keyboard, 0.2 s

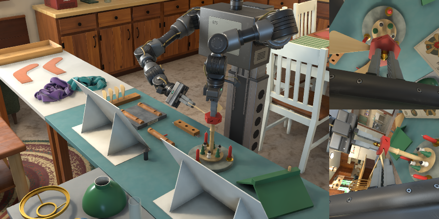R 113 690 1374, 63 14 -76, -51 81 -28, 2. L 196 678 1275, 0 100 0, -33 0 -94, 15. Base. Camera 912, 0 46 89, 100 1 0

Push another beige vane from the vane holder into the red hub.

R> d4 f1 s5 x2 L> x15
